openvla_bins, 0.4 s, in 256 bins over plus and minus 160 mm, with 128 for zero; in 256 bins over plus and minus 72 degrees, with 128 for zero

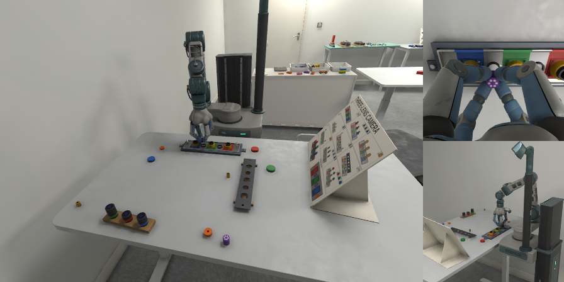R -44 -16 1016, 6 86 51, 52 41 -75, 13, tips 0 -17 156, 16 0 157, 0 15 156, -17 0 156. Base. Camera 568, -7 -85 -52

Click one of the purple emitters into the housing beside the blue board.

129 143 137 128 128 128 0 128 128 128 128 128 128 128 128 128 128 128 128 128 128 128
